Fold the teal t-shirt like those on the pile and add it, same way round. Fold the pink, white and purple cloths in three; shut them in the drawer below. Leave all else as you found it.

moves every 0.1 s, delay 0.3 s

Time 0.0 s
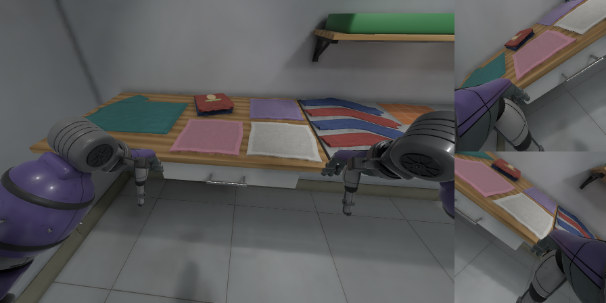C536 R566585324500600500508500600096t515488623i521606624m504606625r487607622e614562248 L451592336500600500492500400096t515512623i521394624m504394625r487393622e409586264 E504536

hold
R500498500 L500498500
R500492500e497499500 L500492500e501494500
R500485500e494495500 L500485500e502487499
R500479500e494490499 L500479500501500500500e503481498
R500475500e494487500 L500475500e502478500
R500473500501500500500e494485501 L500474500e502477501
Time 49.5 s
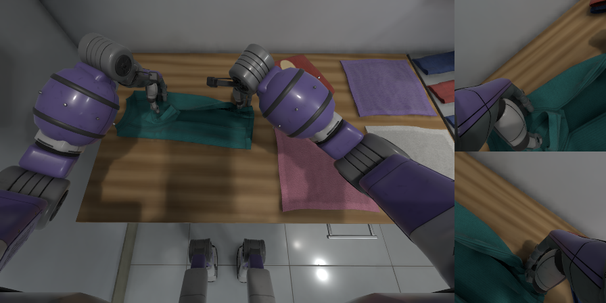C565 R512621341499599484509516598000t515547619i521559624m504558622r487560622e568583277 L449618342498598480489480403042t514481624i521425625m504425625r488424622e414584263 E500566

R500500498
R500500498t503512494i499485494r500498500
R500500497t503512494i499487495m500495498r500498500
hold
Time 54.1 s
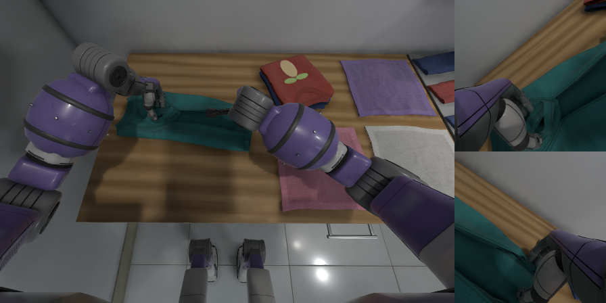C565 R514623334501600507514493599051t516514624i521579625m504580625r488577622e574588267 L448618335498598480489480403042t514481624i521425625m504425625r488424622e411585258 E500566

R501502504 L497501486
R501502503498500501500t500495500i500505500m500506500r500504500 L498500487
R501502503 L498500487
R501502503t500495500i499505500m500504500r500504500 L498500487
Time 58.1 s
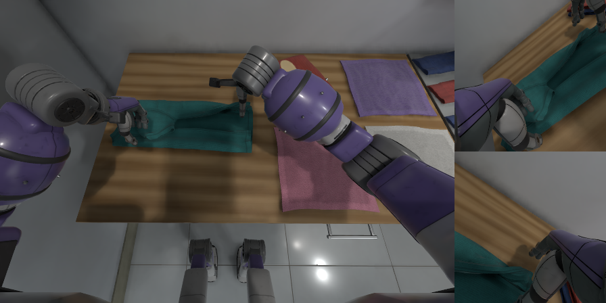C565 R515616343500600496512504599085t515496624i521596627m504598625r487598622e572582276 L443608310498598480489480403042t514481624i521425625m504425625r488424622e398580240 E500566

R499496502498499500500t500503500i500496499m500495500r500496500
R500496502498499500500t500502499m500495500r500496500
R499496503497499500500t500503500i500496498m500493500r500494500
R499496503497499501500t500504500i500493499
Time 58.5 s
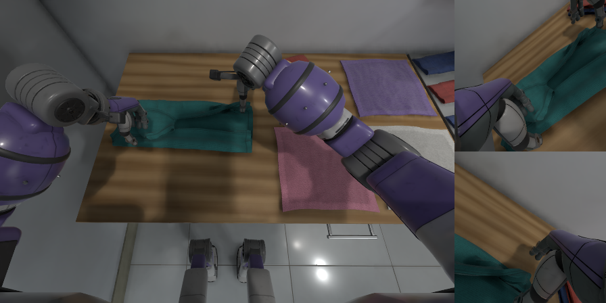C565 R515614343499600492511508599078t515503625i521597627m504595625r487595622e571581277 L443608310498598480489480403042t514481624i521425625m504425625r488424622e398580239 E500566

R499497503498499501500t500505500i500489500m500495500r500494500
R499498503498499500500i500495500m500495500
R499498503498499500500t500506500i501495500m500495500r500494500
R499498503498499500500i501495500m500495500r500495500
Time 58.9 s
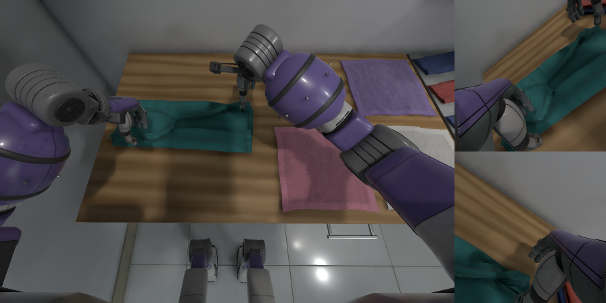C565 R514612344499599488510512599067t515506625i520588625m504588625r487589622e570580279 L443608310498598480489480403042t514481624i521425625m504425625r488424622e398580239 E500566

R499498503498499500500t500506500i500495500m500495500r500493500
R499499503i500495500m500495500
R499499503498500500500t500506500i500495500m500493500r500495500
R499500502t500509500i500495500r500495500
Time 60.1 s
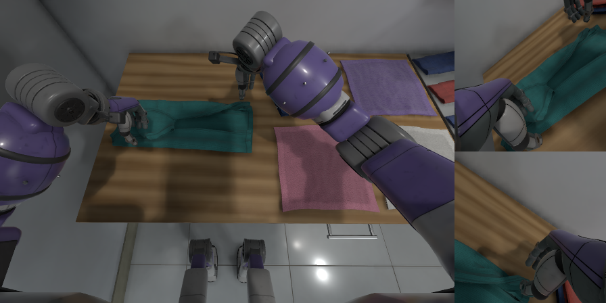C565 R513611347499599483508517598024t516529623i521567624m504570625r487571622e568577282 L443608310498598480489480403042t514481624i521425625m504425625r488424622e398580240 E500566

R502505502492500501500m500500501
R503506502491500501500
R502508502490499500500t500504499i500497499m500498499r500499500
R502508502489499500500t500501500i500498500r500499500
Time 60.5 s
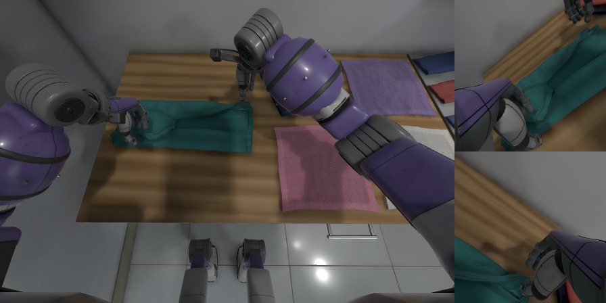C565 R514612347498597478507523597029t515525624i521569625m504570626r487570622e567577283 L443608310498598480489480403042t514481624i521425625m504425625r488424622e398580240 E500566

R502508502488499501500t500504499m500498499
R501509502489500501500t500499500m500499500
R500509501493500501500t500503500i500499500
R500509500497500500500t500498500i500500501
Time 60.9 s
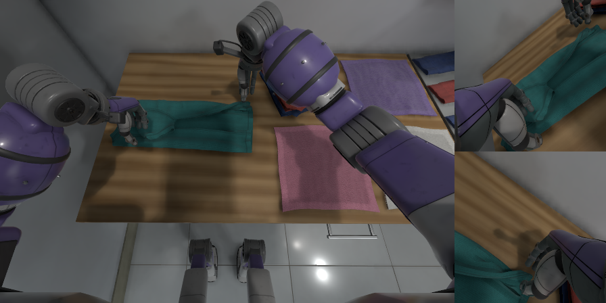C565 R515615347498593463506537593026t515527624i521567625m504568625r487569622e564575286 L443608310498598480489480403042t514481624i521425625m504425625r488424622e398580240 E500566

R500508500i500501500
R500508500t500498500
R500507500
R500506500t500501500i500498500m500498500r500498500
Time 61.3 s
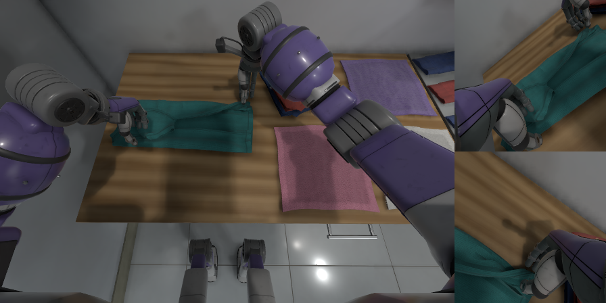C565 R515619347497589455506545589025t515527624i521567626m504567625r487568622e561573288 L443608310498598480489480403042t514481624i521425625m504425625r488424622e398580240 E500566

R500504499t500502500m500499500
R501503498t501511498i500494499m500497499r500496500
R501502497t500503500i500497500m500498500
R500501497t501506499i500495499m500498500r500495500
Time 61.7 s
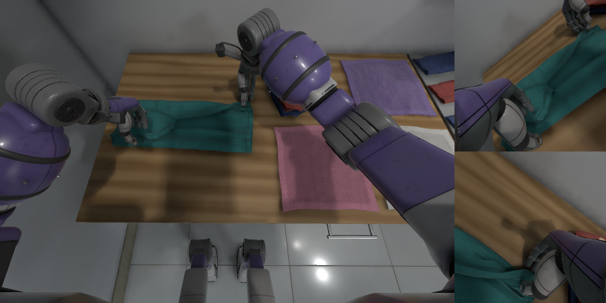C565 R515621347497589455506545589025t515527624i521567625m504566625r487567622e560574287 L443608310498598480489480403042t514481624i521425625m504425625r488424622e398580240 E500566

R500501497t501515495i499490497m500495499r500495500
R500501497t503526489i499484494m500491497
R500501497m500492497r500497500
R500501497t502516493i500489496m500494498r500497500
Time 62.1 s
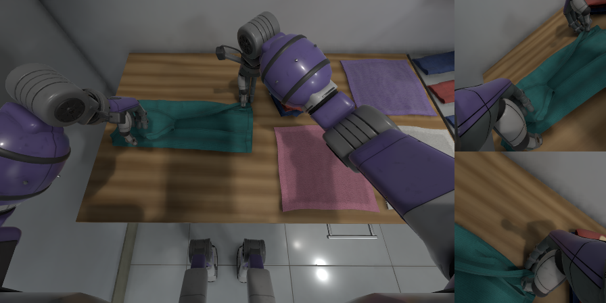C565 R515622346497589455506545589014t516534623i521561625m504564625r487563622e561575286 L443608310498598480489480403042t514481624i521425625m504425625r488424622e398580240 E500566

R500501497r500497500
R500501497t502516493i499487496m501494498r500497500
R499502498t502517492i499486495m501493498r500497500
Ri499486495m500494499
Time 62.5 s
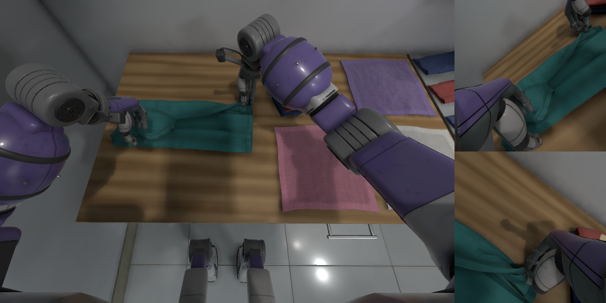C565 R515622345497589455506545589000t516544620i521557623m504559623r487558622e561576285 L443608310498598480489480403042t514481624i521425625m504425625r488424622e398580240 E500566

Rt503514493i499485494m500495499r500497500
R500501501t503515493
Ri499485494m500496499r500498500
Rt504516493i500484494r500498500
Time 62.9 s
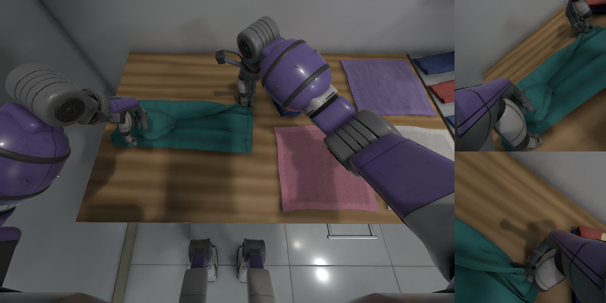C565 R515623344497589455506545589000t515548619i521556624m504553622r487555622e562576285 L443608310498598480489480403042t514481624i521425625m504425625r488424622e398580240 E500566

hold
Rt504517492i500483493m501496498r500498500
Rt503518491m501495498
Ri498484493r500498500
hold
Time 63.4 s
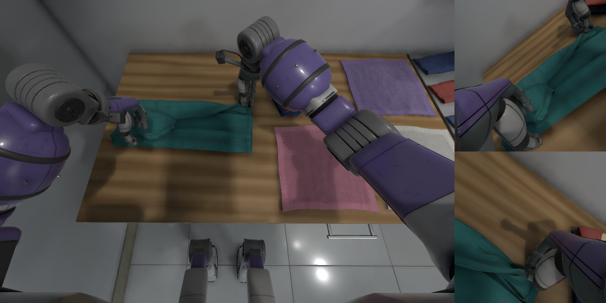C565 R515623344497589455506545589000t515548620i521555625m504551623r487552622e561576285 L443608310498598480489480403042t514481624i521425625m504425625r488424622e398580240 E500566

Ri498484493
hold
Ri502482492
hold
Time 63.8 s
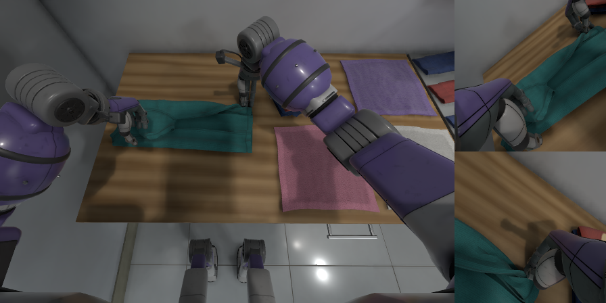C565 R515623344497589455506545589000t514550619i518555625m505552624r487550622e562576285 L443608310498598480489480403042t514481624i521425625m504425625r488424622e398580240 E500566

R500499500502500500500
R500495500504500500500
R500492500505500500500i496485493m500494497
R500491500506500500500
R500491500506500499500
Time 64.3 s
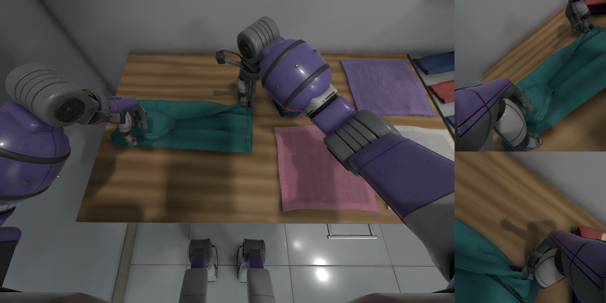C565 R515623344497590456506544589000t515551619i524552625m505552624r487549622e562576285 L443608310498598480489480403042t514481624i521425625m504425625r488424622e398580239 E500566

R500491500507500499500t504516492
R500491500507500500500e509499498
R500491499506500500500r500499500
R500492500505500500500m500493497r500501500
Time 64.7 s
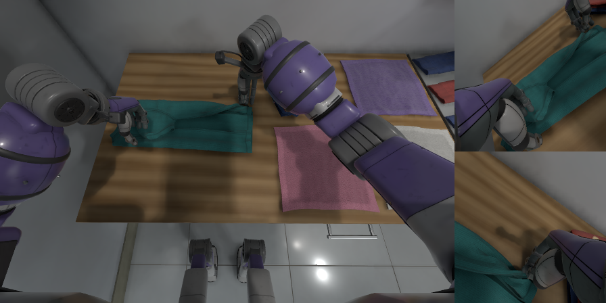C565 R515620344498593463506537593000t515551619i523553625m504552623r487549622e564577283 L443608310498598480489480403042t514481624i521425625m504425625r488424622e398580240 E500566

R500494500504500500500t502509495i498488495m500496499
Rt501501499i499493498m500498500
R500499500501500500500t500493502i499498500m500501501
Rt500491502i499500500
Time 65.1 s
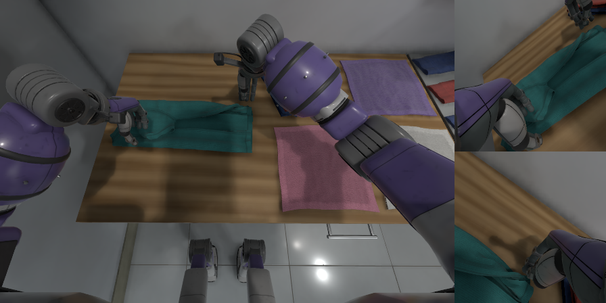C565 R515616345498596472506528596000t515551620i523553625m504552624r487549622e567577283 L443608310498598480489480403042t514481624i521425625m504425625r488424622e398580239 E500566

Ri499500500
hold
R497500499t500496501i500501500m500501500r500502500
R494499497500501500500t500494502i500504501m500505501r500506500
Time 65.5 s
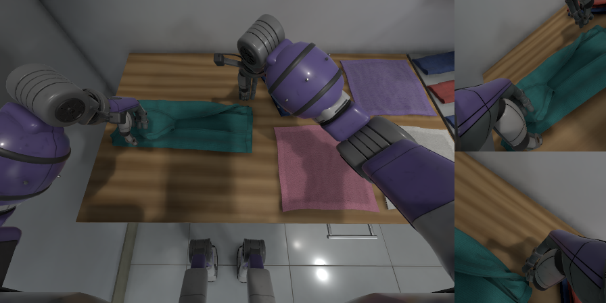C565 R515615345498597474506526596000t514546621i522553626m504552625r487550622e568578282 L443608310498598480489480403042t514481624i521425625m504425625r488424622e398580239 E500566

R492499496500502500500t500493502i500507501m500507501r500507500
R491500496500502499500t500494501r500507500
R490500496500502500500t500495501i499505500m500505500r500507500
R489500496500502500500i499502499m500502499r500504500
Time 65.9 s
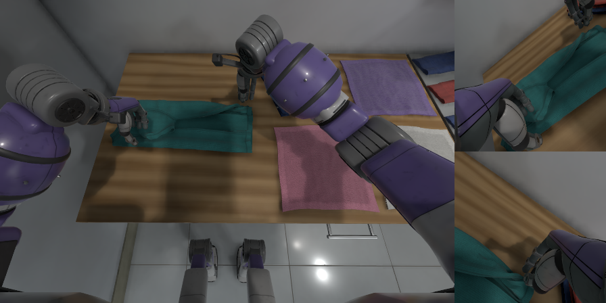C565 R514615344498597474506526596000t514539622i522555626m504554625r487553622e567578282 L443608310498598480489480403042t514481624i521425625m504425625r488424622e398580239 E500566

R490500496500503500500t501496501i499504499m500504500r500505500
R491500496500503500500t501498500i500502499m500502500r500502500
R492500496500503500500t501496500i500505500m500505500r500505500
R492500497500503500500t500498500i500502500m500502500r500502500
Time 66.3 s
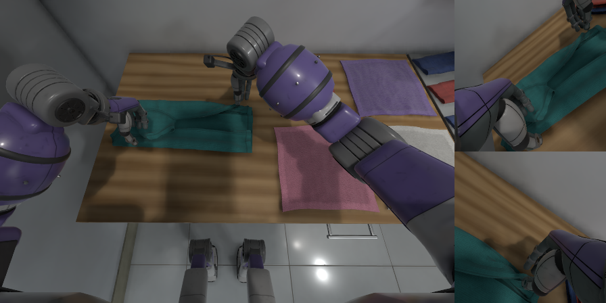C565 R510615343497597475509526596014t514532624i521561626m504561625r487561622e564578282 L443608310498598480489480403042t514481624i521425625m504425625r488424622e398580239 E500566

R494500498500503500500t500495500i500505500m500505500r500505500e496498503
R495500498500503500500t500497500i500502500m500502500r500502500e499497504
Rt500494500i500505500m500506500r500505500
R499501499500502500500t500496500
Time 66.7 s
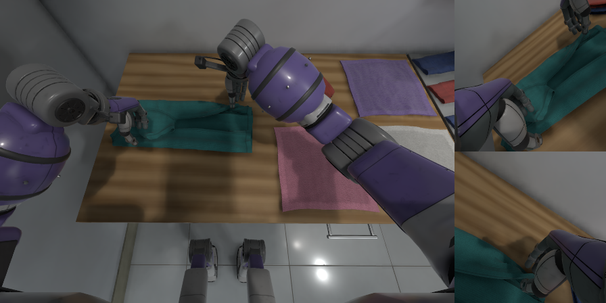C565 R506615341496597475514525596021t515529624i521565625m504565625r487566622e561579282 L443608310498598480489480403042t514481624i521425625m504425625r488424622e398580240 E500566

R500504500
R500508500
R500511500
R500511500
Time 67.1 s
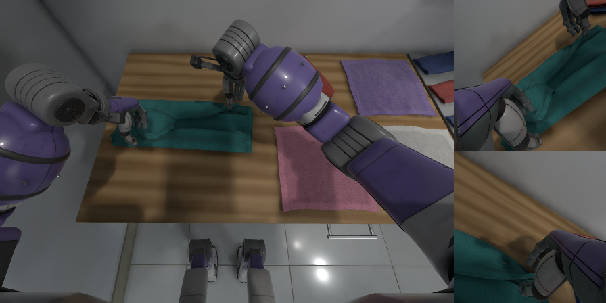C565 R505615341496597475517525595032t515523624i521570625m503571625r487571622e561578283 L443608310498598480489480403042t514481624i521425625m504425625r488424622e398580240 E500566

R500510500
R500509500
R500506500
hold
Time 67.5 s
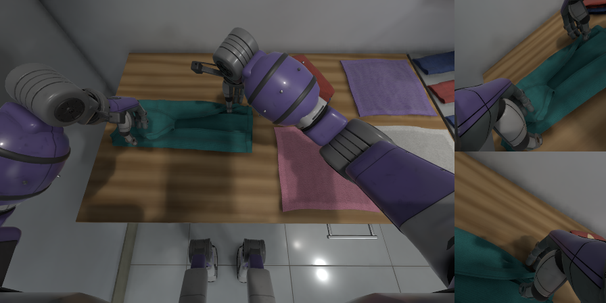C565 R505619341495597475518526595034t515523624i521571625m503572625r487571622e560580282 L443608310498598480489480403042t514481624i521425625m504425625r488424622e398580240 E500566

hold
Rt500502500i500498500m501498500r500499500
R500500499t501505500r500495500
Rt500502500m500498500r500497500
R500500499t500504499i500497499r500495500
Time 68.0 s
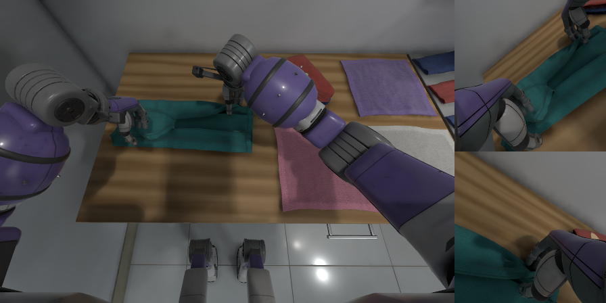C565 R505621341495597475518526595034t515523624i521571625m504572625r487571622e560580281 L443608310498598480489480403042t514481624i521425625m504425625r488424622e398580240 E500566

R500500499t501511497i500493498m500496499r500496500
Rt500499500i500499500m500499500r500498500
R500500499t501507499i500497500m500497499r500498500
Rt501516495i499491498m500494498
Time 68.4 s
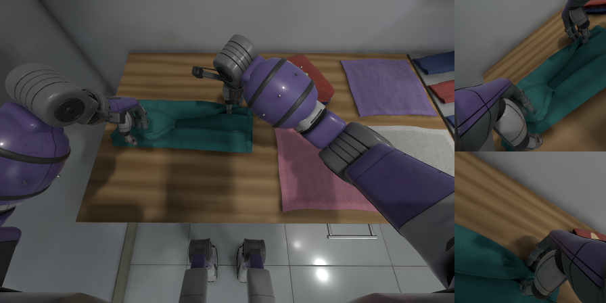C565 R505621340495597475518525595026t515527624i521567625m504569625r487566622e560580281 L443608310498598480489480403042t514481624i521425625m504425625r488424622e398580240 E500566

Rt503525490i499486495m500492497r500498500
Rt502520492i500488496m500493498r500497500
Rt501511496i500492498r500497500
R499500499t501512496i500491498m500496500r500497500
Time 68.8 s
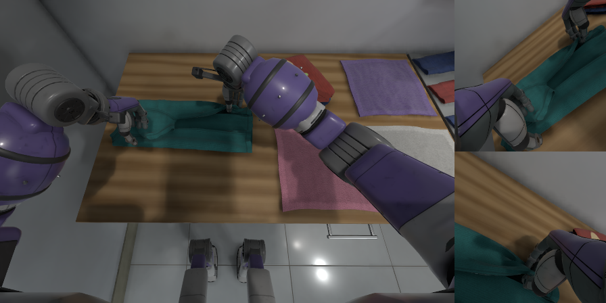C565 R505621340495597475518525595005t516541620i520559623m504564624r487564622e561581281 L443608310498598480489480403042t514481624i521425625m504425625r488424622e398580240 E500566

Rt501513494i499489496m500495499r500497500
Rt501511496i499490497m500495499r500497500
R500500499t500509497i500491497m501496499r500497500
Rt501508497
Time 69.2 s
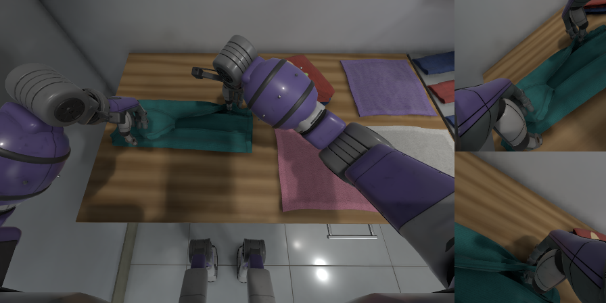C565 R504621340495597475518525595000t517544620i521559624m504560623r487560622e561581281 L443608310498598480489480403042t514481624i521425625m504425625r488424622e398580240 E500566

Rt500508497i500491497r500498499
R500500499t500510496i499490497m500496499
Rt501516492i499486495m500494498r500499500
Rt501517492
Rt502518492i499485495m500494498r500499500
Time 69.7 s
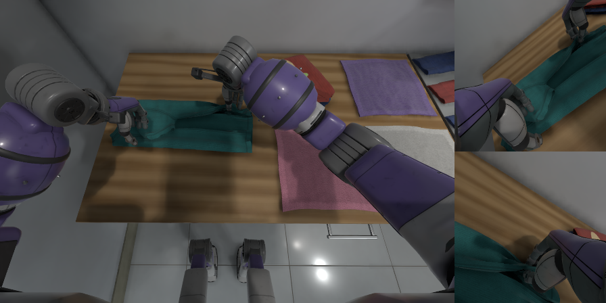C565 R504621340495597475518525595000t517544621i521559624m505559624r487557622e560581281 L443608310498598480489480403042t514481624i521425625m504425625r488424622e398580240 E500566

R500500499t502519491i499484494m500494498
Rt502520491m500493498r500498500
R500500499t502520490i500483493
R500500499t502521490m501493497
Ri499482493m501492497r500499500
